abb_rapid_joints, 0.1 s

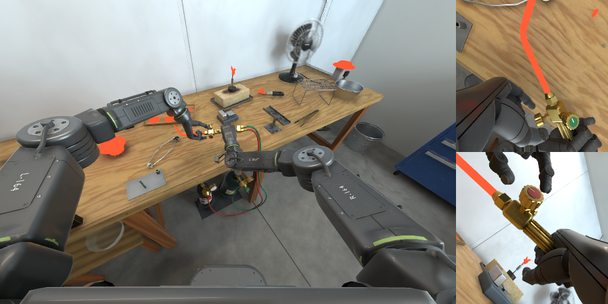R joints 71 7 -116 60 -39 -63 125, 705 16 873, 89 6 -45, 42 24 87, 0, tips 13 36 103, 17 36 54, 3 37 57, -8 29 48, -18 29 46. L joints 87 30 -96 65 114 -69 139, 626 96 916, 21 -86 -47, 30 -40 86, 21, tips 13 -16 105, 13 -63 105, 5 -37 62, -8 -34 55, -18 -33 50. Torso joints 688. Base. Head 0 49. Camera 134 1 1356, 66 0 -75, 0 -100 0
T_ROB_R: MoveAbsJ [70.7,7.2,-115.6,60.4,-39.3,-62.8,124.6], vmax, fine, tool0;
T_ROB_R: g_MoveTo 0.0;
T_ROB_R: Set_thumb [13.1,35.5,102.8];
T_ROB_R: Set_index [16.9,35.6,54.2];
T_ROB_R: Set_middle [2.5,36.6,57.0];
T_ROB_R: Set_ring [-7.6,29.5,48.1];
T_ROB_R: Set_little [-17.7,29.2,46.5];
T_ROB_L: MoveAbsJ [86.9,30.4,-96.2,64.7,114.4,-68.8,139.5], vmax, fine, tool0;
T_ROB_L: g_MoveTo 21.0;
T_ROB_L: Set_thumb [12.8,-16.2,104.8];
T_ROB_L: Set_index [13.2,-62.7,105.4];
T_ROB_L: Set_middle [4.8,-36.9,62.4];
T_ROB_L: Set_ring [-8.2,-34.1,55.3];
T_ROB_L: Set_little [-17.9,-33.1,50.1];
Set_torso [688.4];
Set_base [0.0,0.0,0.0];
Set_head [0.1,48.6];

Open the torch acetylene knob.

T_ROB_R: MoveAbsJ [70.9,7.4,-115.5,61.0,-38.9,-62.6,124.3], vmax, fine, tool0;
T_ROB_R: Set_thumb [13.2,35.3,102.8];
T_ROB_R: Set_index [17.2,37.8,51.6];
T_ROB_R: Set_middle [5.5,35.6,52.0];
T_ROB_R: Set_ring [-8.6,32.5,45.1];
T_ROB_R: Set_little [-17.2,31.5,43.6];
T_ROB_L: MoveAbsJ [86.9,30.5,-96.3,64.8,114.4,-68.7,139.5], vmax, fine, tool0;
T_ROB_L: g_MoveTo 20.9;
T_ROB_L: Set_thumb [12.7,-16.3,104.8];
T_ROB_L: Set_index [13.0,-62.7,105.3];
T_ROB_L: Set_middle [4.8,-36.9,61.8];
T_ROB_L: Set_little [-17.7,-33.1,50.2];
Set_base [-0.1,0.1,0.0];
